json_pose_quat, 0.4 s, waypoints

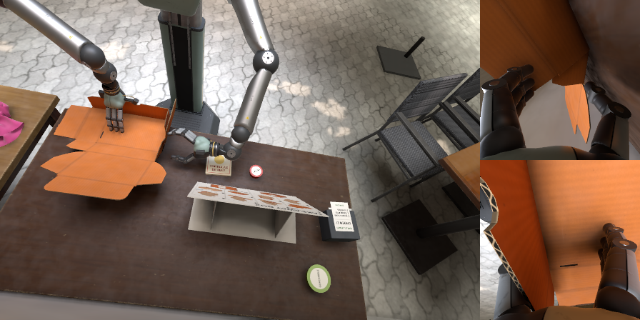R 458 -136 12, 7 0 -100, 100 2 7, 126, tips 0 -76 146, 23 74 147, 0 74 147, -23 74 147. L 601 136 87, 2 -99 -14, 61 13 -78, 82, tips 0 51 145, 23 -49 147, 0 -49 147, -23 -52 146. Base. Camera 1052 326 883, -48 9 -87, -12 98 16
{"right": {"position": [0.458, -0.136, 0.012], "rotation": [0.024, 0.698, 0.715, 0.023], "gripper": 0.126, "thumb": [0.000, -0.076, 0.146], "index": [0.023, 0.074, 0.147], "middle": [0.000, 0.074, 0.147], "ring": [-0.023, 0.074, 0.147]}, "left": {"position": [0.601, 0.136, 0.087], "rotation": [0.220, 0.238, 0.717, -0.617], "gripper": 0.082, "thumb": [0.000, 0.051, 0.145], "index": [0.023, -0.049, 0.147], "middle": [0.000, -0.049, 0.147], "ring": [-0.023, -0.052, 0.146]}, "base": [0.000, 0.000, 0.000]}

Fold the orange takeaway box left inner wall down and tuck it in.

{"right": {"position": [0.456, -0.137, 0.001], "rotation": [0.002, 0.696, 0.718, -0.003], "gripper": 0.116, "thumb": [0.000, -0.075, 0.145], "index": [0.023, 0.069, 0.148], "middle": [0.000, 0.069, 0.149], "ring": [-0.023, 0.069, 0.149]}, "left": {"position": [0.610, 0.118, 0.088], "rotation": [0.244, 0.252, 0.681, -0.643], "gripper": 0.094, "thumb": [0.000, 0.058, 0.145], "index": [0.023, -0.056, 0.147], "middle": [0.000, -0.056, 0.147], "ring": [-0.023, -0.060, 0.146]}}
